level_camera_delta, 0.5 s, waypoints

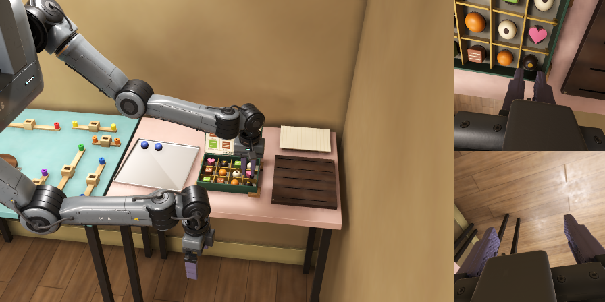R -76 1050 859, 0 100 0, -23 0 -97, 94. L 72 1051 1226, 0 100 0, 99 0 -13, 17. Base. Camera 1131, 0 62 78, 100 0 0

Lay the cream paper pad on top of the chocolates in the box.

R500500500 L500500500500500500500 B478523456
